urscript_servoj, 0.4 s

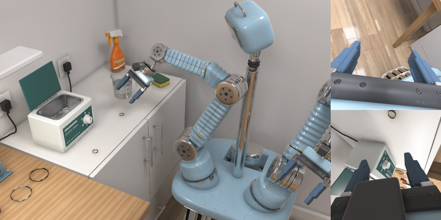R joints 90 -53 -7 117 31 68 79, 123 -470 121, 47 -50 -73, 15 86 -50, 70. L joints 5 -32 0 116 15 60 138, 351 254 114, 61 -42 -68, -48 -87 11, 94. Torso joints 252. Camera 1245 274 921, -75 -37 -55, -45 89 0
servoj([1.5747, -0.9173, -0.1253, 2.0494, 0.5378, 1.1809, 1.3712]) # right
rq_move(65) # right
servoj([0.0929, -0.5671, 0.0002, 2.0203, 0.2535, 1.0555, 2.4129]) # left
rq_move(0) # left
set_torso([0.252])

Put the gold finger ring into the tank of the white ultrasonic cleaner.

servoj([1.5126, -0.8925, -0.0589, 1.9995, 0.3261, 1.1634, 1.0904]) # right
rq_move(85) # right
